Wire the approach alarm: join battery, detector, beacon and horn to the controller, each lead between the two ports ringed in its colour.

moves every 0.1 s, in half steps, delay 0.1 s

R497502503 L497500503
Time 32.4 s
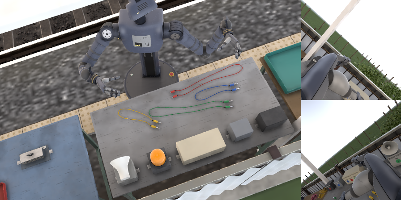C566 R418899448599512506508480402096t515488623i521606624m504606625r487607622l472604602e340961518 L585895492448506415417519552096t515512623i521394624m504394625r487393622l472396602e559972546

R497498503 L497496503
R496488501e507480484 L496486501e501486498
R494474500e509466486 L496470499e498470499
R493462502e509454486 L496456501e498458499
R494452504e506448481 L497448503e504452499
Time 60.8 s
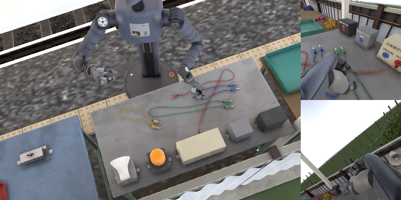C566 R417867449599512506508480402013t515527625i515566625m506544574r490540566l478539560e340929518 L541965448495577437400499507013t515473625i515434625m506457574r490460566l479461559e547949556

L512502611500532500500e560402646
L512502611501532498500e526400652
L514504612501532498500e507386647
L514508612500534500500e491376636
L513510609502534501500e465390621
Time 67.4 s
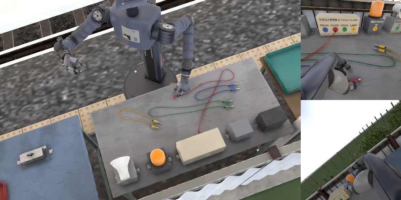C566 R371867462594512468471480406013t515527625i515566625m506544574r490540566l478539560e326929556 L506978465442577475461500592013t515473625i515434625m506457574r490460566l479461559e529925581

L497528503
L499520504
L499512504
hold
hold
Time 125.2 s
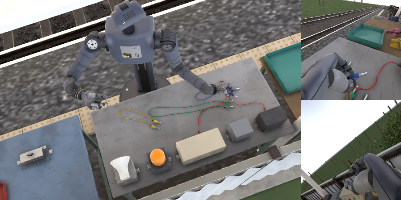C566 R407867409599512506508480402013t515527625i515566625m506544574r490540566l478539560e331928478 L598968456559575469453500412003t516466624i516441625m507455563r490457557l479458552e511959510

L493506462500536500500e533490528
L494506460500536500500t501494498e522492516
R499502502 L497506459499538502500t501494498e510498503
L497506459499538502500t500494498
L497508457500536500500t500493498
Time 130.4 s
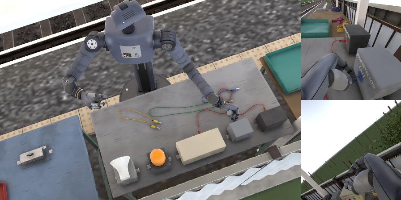C566 R407867410599512506508480402013t515527625i515566625m506544574r490540566l478539560e331928478 L599973412523575438406500465000t515459623i517449623m507455563r490457556l478458551e528953506

Lt500497499i500500501m500501507r500502506l501502505
L499506502t501500500i500498501
L500498506t500507501i499493501m500500502r500500502l500500502
Lt499512502i498489501m500501503
L499500508t499512501
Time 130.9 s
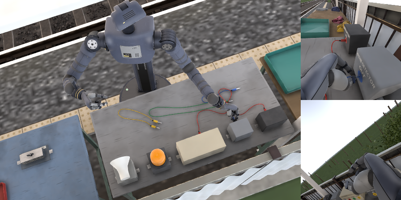C566 R407867409599512506508480402013t515527625i515566625m506544574r490540566l478539560e331928478 L599973412523575438406500465000t516460623i517445624m507456571r490459563l479461557e528954506

L495504515m500500502r500500502l500500502e501500503
L492508525t500503500e498502512
L490512530i500499500r500500501e493504516
L489514532e488506517
L489514528e489504515
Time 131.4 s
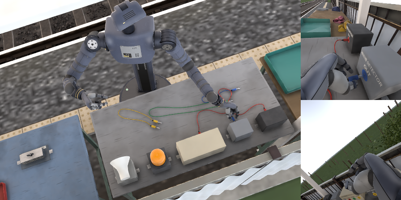C566 R407867409599512506508480402013t515527625i515566625m506544574r490540566l478539560e331928478 L598974415523576439406500465011t515472624i515435626m507457574r490460566l478461560e528954510

L493510523e493502508
L495506515e496502499
Le499502491
hold
hold
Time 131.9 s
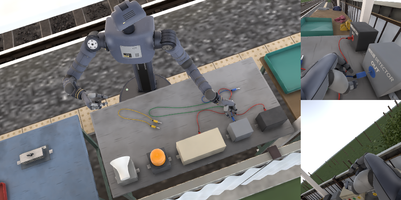C566 R407867409599512506508480402013t515527625i515566625m506544574r490540566l478539560e331929478 L596977421523576439406500465011t515472624i515435625m507457574r490460566l478461560e526955515

L500502500t500494500i500505500
L503502499
Li501506500
Lt500495500i501506500
Lt500496500i501506500
Lt500495500i501506500
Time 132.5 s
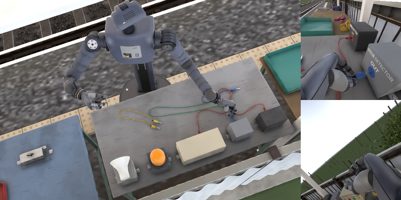C566 R407867409599512506508480402013t515527625i515566625m506544574r490540566l478539560e331928478 L596977420523576439406500465003t515466624i516441626m507457574r490460566l478461560e526955515

Lt500495500i501506500
Lt500495500
L500502500t500498499
L500500500t501493498i501508498m500500499r500500499l501500499
L499496502t500494498i500505498m500500497r500500497l501500497
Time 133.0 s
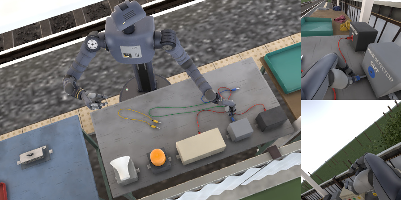C566 R407867409599512506508480402013t515527625i515566625m506544574r490540566l478539560e331928478 L596977420523576439406500465000t515461625i517448626m507457574r490460566l478461560e526955515

L500494500
L502498494m500500497r500500497l500500497
L502502486m500500497r500499497l500499498
L504502482
L506502481m500500498l500499499
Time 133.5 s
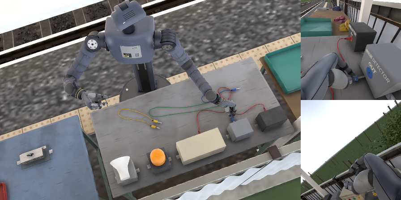C566 R407867409599512506508480402013t515527625i515566625m506544574r490540566l478539560e331928478 L597976419523576439406500465000t515460624i517449625m507457571r490460563l479461557e526955513

L506500481
L507500484
L507502484t501496499
L506504483i501504499
L503502490
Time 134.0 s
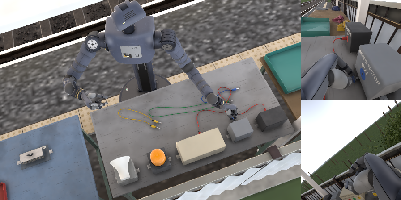C566 R407867409599512506508480402013t515527625i515566625m506544574r490540566l478539560e331928478 L599976413523576439406500465000t515460624i517449625m507457568r490459561l478460555e528954507

Lt500496498
hold
hold
L494488519e503498505
L485476539t501501500i500499500m500500501r500500501l500501501e500502525
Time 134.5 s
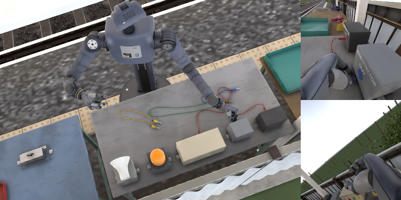C566 R407867409599512506508480402013t515527625i515566625m506544574r490540566l478539560e331928478 L599976411523575439406500465000t515460624i517449626m507457568r490459561l478460555e528954505

L476470566t500509500i499490500m500500504r500500502l501501503e490506549
L467472588t500513500i498484500m500500506r500499503l501502503e480508567
L464476598t500512500r500500502e475504578
L465484596r500500502l500500502e471500577
L472490579e474498561
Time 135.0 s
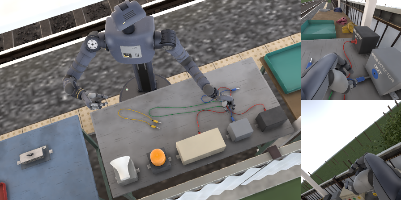C566 R407867409599512506508480402013t515527625i515566625m506544574r490540566l478539560e331928478 L592969429523576439406500465010t515471624i516435626m507457574r490459564l479462558e524955523

L479496558e480498542
L490500530r500501501
L496502511t500499500
hold
hold
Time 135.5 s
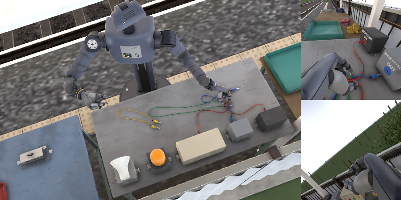C566 R407867409599512506508480402013t515527625i515566625m506544574r490540566l478539560e331929478 L587968442523575438406500465014t515474624i515433626m507456575r490460566l479461560e519954535

L513498481498498499500
L526500460494498498500
L536516440494496498500
L539534431494496498500e522506421
L530542440494498498500e517502436
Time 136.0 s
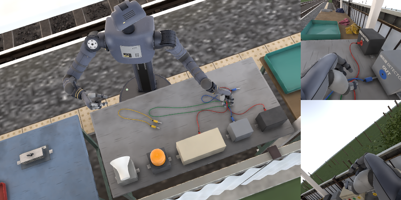C566 R407867409599512506508480402013t515527625i515566625m506544574r490540566l478539560e331928478 L592969434524574437407500463013t515473624i515433626m507456575r490460566l479461560e521955527

L517542466
L506526487
L500510500
hold
hold
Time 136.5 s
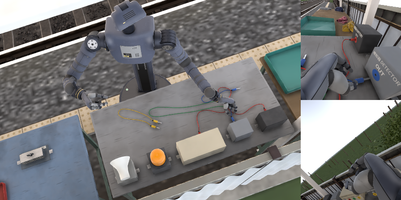C566 R407867409599512506508480402013t515527625i515566625m506544574r490540566l478539560e331928478 L597976424526572435407500463013t515473624i515433626m507456575r490460566l479461560e523956519

L506504487
L511508474501504498500
L509518471501506498500
L507530479500506500500
L503532490
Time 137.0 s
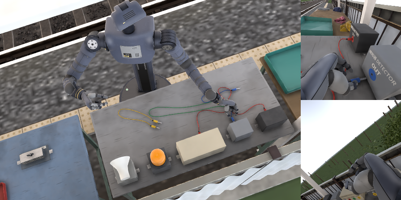C566 R407867409599512506508480402013t515527625i515566625m506544574r490540566l478539560e331928478 L598978420525572435406500465013t515473624i515433626m507456575r490460566l479461560e525955515

L501528498
L499524502
L499518502
L499512502e504498489
Li500501500
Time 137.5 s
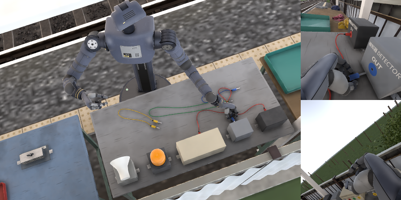C566 R407867409599512506508480402013t515527625i515566625m506544574r490540566l478539560e331928478 L599985418524572435406500466013t515473624i515433626m507456575r490460566l479461560e524956514

hold
Lt499500501
Li499502500
Lt499498500i500506499
L502506501t499495500i500507500
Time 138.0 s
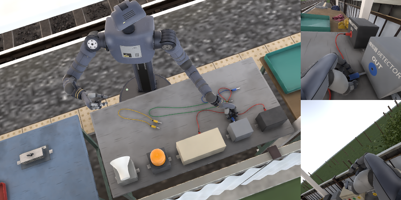C566 R407867409599512506508480402013t515527625i515566625m506544574r490540566l478539560e331928478 L599985418524572434406500466012t516472624i515433626m507457574r490460566l479461560e524955514

L502504501
Lt499495500i500505500
Lt499495500i501506500
Lt499495500i501507500
Lt499493498i501508498m500500499
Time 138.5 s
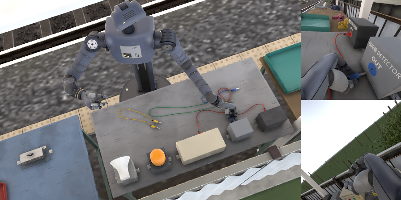C566 R407867409599512506508480402013t515527625i515566625m506544574r490540566l478539560e331928478 L599985418524572435406500466005t516468625i515440626m507457574r490460566l479461560e525955514

Lt500485496i502515495m500500497r500500497l500500498
Lt501479493i504521492l501500497
Lm500500497r500500497
L499502504m500500497r500500497l501499497
L496492513m500500497r500500497
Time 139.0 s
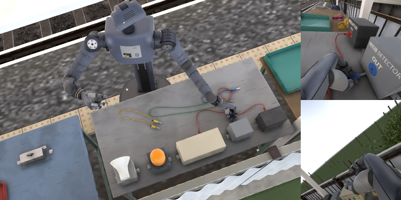C566 R407867409599512506508480402013t515527625i515566625m506544574r490540566l478539560e331928478 L599985418524572435406500466002t516467625i520443627m507456571r490460563l479461557e525955514

L491480529t501483494i498516493m500500497l500500498
L485460546t503488497i497511496m500500497r500500497l500500498
L480446555t504490497i497510496m500500497l500500498
L481452538502504501500t504489497m500500497r500499498l500499498e508496528
L490468511t504487496i501513495m500500497r500499498e516494503
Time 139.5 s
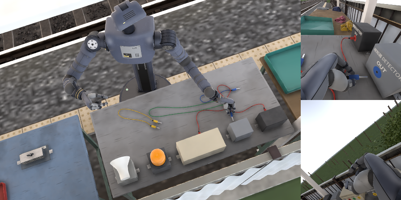C566 R407867409599512506508480402013t515527625i515566625m506544574r490540566l478539560e331928478 L596977426524572435406500466002t512467625i517443626m507456567r490460559l479460554e523955522

L501492484502504501500t503485496i502515495m500499498l500499499
L508510469t503489497i502510497m500499498r499499499l500499499
L509516471m500499499r499498499
L507514479
L503508490m500500501r500499500
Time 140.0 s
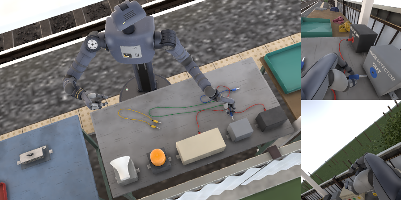C566 R407867409599512506508480402013t515527625i515566625m506544574r490540566l478539560e331928478 L595975423522573435405500469003t513467625i516443626m507455563r490458557l478459552e526955520

hold
hold
hold
L501502498498494499500
L502500494498490499500
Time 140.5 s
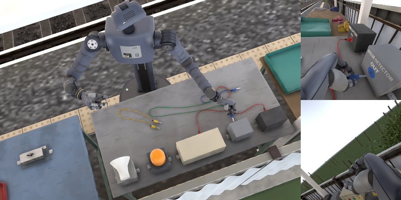C566 R407867409599512506508480402013t515527625i515566625m506544574r490540566l478539560e331928478 L596975421522573435405500468003t513467625i516443627m507455564r490457557l478459552e526955518

L504498489498488499500
L504498487496488499500
L504500489
L502500492
L502500492
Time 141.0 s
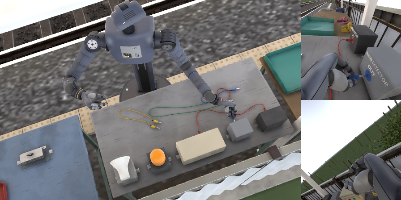C566 R407867409599512506508480402013t515527625i515566625m506544574r490540566l478539560e331928478 L597975418528571436408500460003t513467625i516443627m507455564r490457557l478459552e523956512

L502502494
L501502498500498500500
L500500500
L499500502500500500500
hold
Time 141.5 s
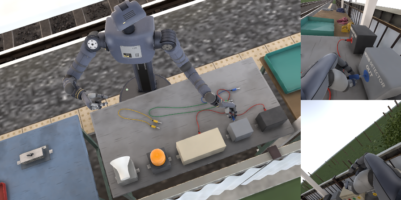C566 R407867409599512506508480402013t515527625i515566625m506544574r490540566l478539560e331928478 L598975417529571436409500459003t513467625i516443627m507455564r490457557l478459552e523956510

Lt503488497i501512496
L500502500
L501502496m500500499
L502500492r500500499
L504500487
L504502487e511494474
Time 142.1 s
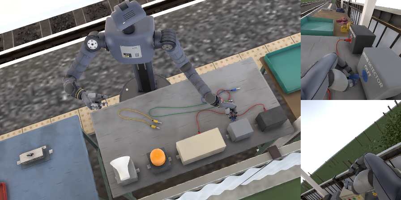C566 R407867409599512506508480402013t515527625i515566625m506544574r490540566l478539560e331928478 L598975415528571436408500460003t513467625i516443626m507455564r490458557l478459552e524956509

L504500487
Lt504486496i502514495l500500499
L501502496t505484495i503516494
Lt505482494i503518493m500500499
Lt505480494i503519493r500499500
Lt504484496i503515495
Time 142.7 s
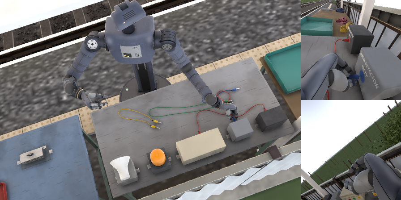C566 R407867409599512506508480402013t515527625i515566625m506544574r490540566l478539560e331928478 L599975413529571436409500460002t512467625i516443626m507455563r490458556l478459551e525955506

L501502503t501495499i501505499m500500501r499500500
Lt500501500i500499500m500500501r500501500
L501502504t500503500i499498500
L500504506t500504499i499497499
L496504511t501504499i500496499
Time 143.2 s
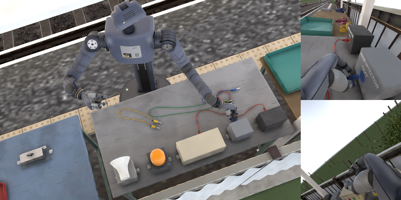C566 R407867409599512506508480402013t515527625i515566625m506544574r490540566l478539560e331928478 L599975413528571436408500460005t512469625i516441627m507455564r490458556l478459551e525955507

L494504517t501506500i499492499m500500503r500501504l501502502
L493504521t502502500i499494500m500501506l501502505
L491504522t502500500m500501504r500501507l500501504
L492506518m500502505r500501505l500501506
L495506515i500501500m499501504r500501504
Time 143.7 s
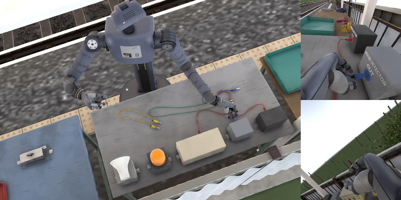C566 R407867409599512506508480402013t515527625i515566625m506544574r490540566l478539560e331928478 L597976417528571436408500460013t514473624i515434626m507456568r490459562l478460555e523956510

L497504510t501499500m499501504r500500502l501500504
Lr500500502
L499500502m500499502
hold
Lt500496500i501506500
Lt500495500i501507500
L502500501i501507500m500500501
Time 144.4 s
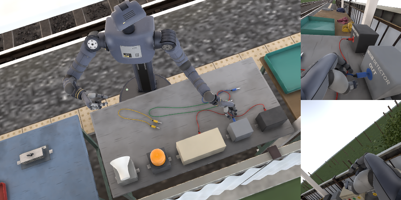C566 R407867409599512506508480402013t515527625i515566625m506544574r490540566l478539560e331928478 L597976419528571436408500460010t515471624i515435626m506457574r490460566l479461560e523956512

Lt500496500i501507499
L500500500t500496500i501507500
Lt500496500i501506500
Lt500495500i501507499
Lt500500499i501508498
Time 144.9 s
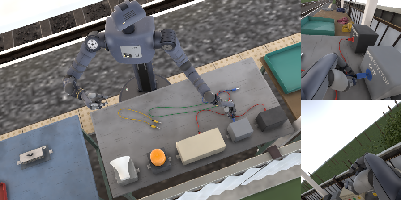C566 R407867409599512506508480402013t515527625i515566625m506544574r490540566l478539560e331928478 L597976418528571436408500460000t515465625i516445627m506457574r490460566l479461560e523956512

L500502500t500492498i501511497m500500499l500500499
L501502498t501485495i502517494m500500497r500500497l500500497
L499500496t502479493i504522491
L501500490t502478492i504523490m500500497r500500497
L504502482m500500497r500500497l501499498
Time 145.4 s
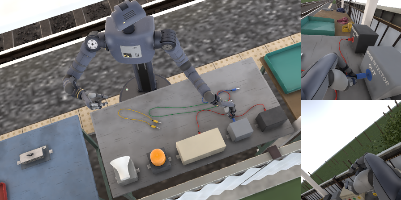C566 R407867409599512506508480402013t515527625i515566625m506544574r490540566l478539560e331928478 L597976418529571436409500460000t515464625i516448626m506457572r490460564l479461557e523956511

L506502475m500500497l501499498
L507502471m500500497r500500497l501499498
L506504468m500500497r500500497l500500498e514494464
L504504470
L502504475m500500497r500499497l500500498
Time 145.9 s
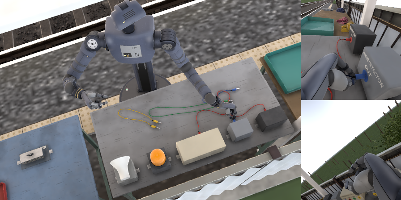C566 R407867410599512506508480402013t515527625i515566625m506544574r490540566l478539560e331928478 L598976415529572436409500459000t511463624i517448626m506457568r491460560l479460555e524955508

hold
R502504494 L503506478
Lm500499498r499499499l500499499
hold
L501504485
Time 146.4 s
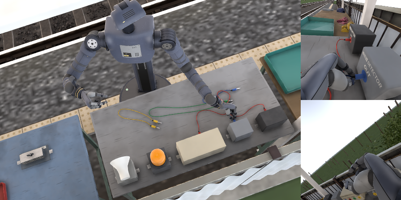C566 R407867411599512506508480402013t515527625i515566625m506544574r490540566l478539560e331928478 L598976415529572437409501459000t511463624i517448626m506456564r490459557l479459552e525955507

L500504494m500499499r500498499l500499499
R504504493 L502504501
L499502502
R500502500 L499502502
L501502504
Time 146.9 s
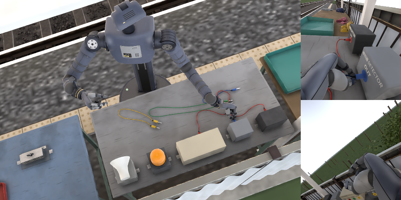C566 R407867409599512506508480402013t515527625i515566625m506544574r490540566l478539560e331928478 L598976415529571436409500459000t511463624i517448626m506455563r490457556l478458551e525955508

L501502504
R501502503
hold
hold
Lt505479492
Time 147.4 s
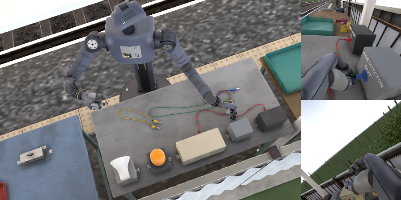C566 R407867409599512506508480402013t515527625i515566625m506544574r490540566l478539560e331929478 L598976415528571436408500460000t512464624i518448626m506455563r490457556l478458551e524955509

R499500504 Lt504486495i501514494m500501503r500501502l500501501
Lt503499499i499498499m500502507r500501504l501502505
L499502504t503508500i498484501m500500508r500504507
Lt503509500i499485500m500501508r500502508l500501504
Lt502509500i499486499m500501504
Lt500504500i499496499m500501503l500500502
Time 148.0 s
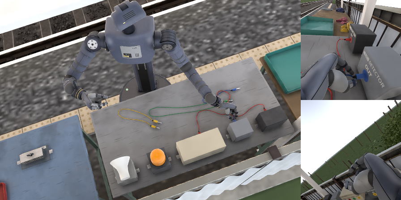C566 R407867409599512506508480402013t515527625i515566625m506544574r490540566l478539560e331928478 L598976416528571436408500460008t515470624i515437626m506456571r490460563l479460556e524956509

hold
L499500502t500499500r500500501l500500502
Li500501500
L499500504
L498502506
L498500508l501501501
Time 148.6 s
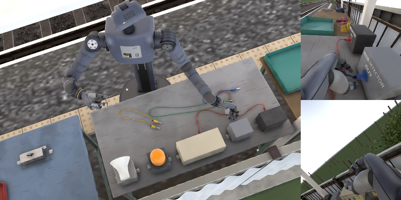C566 R407867409599512506508480402013t515527625i515566625m506544574r490540566l478539560e331928478 L598976416528571436408500460013t515473624i515433625m506457574r490460566l478460558e524956509

L497486516
L494470530500498500500
L490462549500488500500
L488462563500474500500e480506504
L488470563500466500500
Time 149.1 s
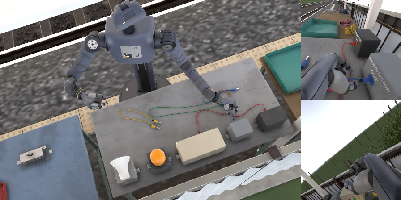C566 R408867409599512506508480402013t515527625i515566625m506544574r490540566l478539560e331928478 L597969424532571438411500454013t515473624i515433625m506457574r490460566l479461559e523956513

L492480558500464500500
R499502502 L493488554502462501500
L496492551502462501500e480506470
L497496547499462502500e499500477
L498498546499462502500e510496482
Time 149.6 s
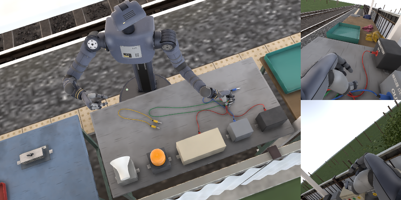C566 R407868409599512506508480402013t515527625i515566625m506544574r490540566l478539560e331928478 L595964439551572452431500427013t515473624i515433625m506457574r490460566l479461559e515958511

L498500546500462500500e506498477
L498504544502464501500
L499506542502464501500
L502506540502462501500
L502510540500462500500
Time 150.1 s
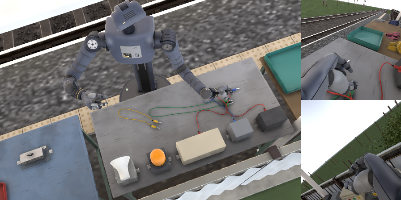C566 R407867409599512506508480402013t515527625i515566625m506544574r490540566l478539560e331928478 L595964450562572470457500410013t515473624i515433625m506457574r490460566l479461559e515958507

L504512539499462502500
L504514539499462502500e492496453
L505514537500464500500
L505518535502464501500
L508520534502462501500
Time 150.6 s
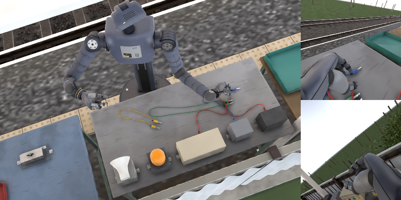C566 R407867409599512506508480402013t515527625i515566625m506544574r490540566l478539560e331929478 L597968462569573496493500400013t515473624i515433625m506457574r490460566l479461559e513958499

L509526530499464502500
L512530529499466502500
L511530525500474500500
L511528516500484500500e505490472
L506520508
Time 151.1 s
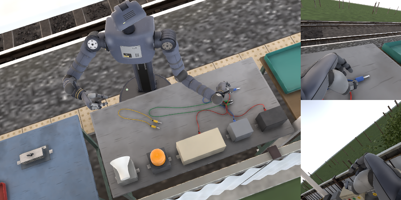C566 R407867409599512506508480402013t515527625i515566625m506544574r490540566l478539560e331928478 L599975469567573516522501403013t515473624i515433625m506457574r490460566l479461559e515956491

hold
hold
hold
L516502507498498499500e505492478
L530506510e507488466
L532518511498498499500e504486463
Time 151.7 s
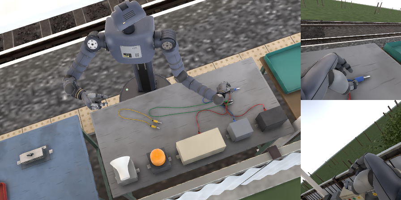C566 R407867409599512506508480402013t515527625i515566625m506544574r490540566l478539560e331928478 L601976470566573517524500403013t515473624i515433625m506457574r490460566l479461559e515955489

L524530510500498500500e500488466
L513532506
L503528503
L501524503
L499520502
